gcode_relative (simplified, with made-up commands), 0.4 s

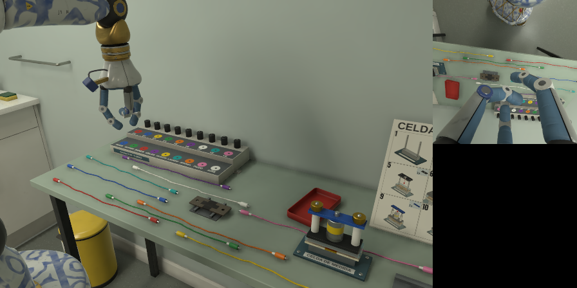R 404 116 340, 0 0 -100, 0 100 0, 24, tips 0 21 118, 17 10 147, -17 10 147. Base. Camera 153 -645 626, 50 76 -41, 83 -56 -5

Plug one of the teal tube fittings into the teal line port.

G91 G1 X0.0 Y0.0 Z0.0 A0.0 B0.0 C0.0 S23.5
M100 (thumb) 0.0 -0.1 -1.1
M100 (base) 47.5 51.2 8.4
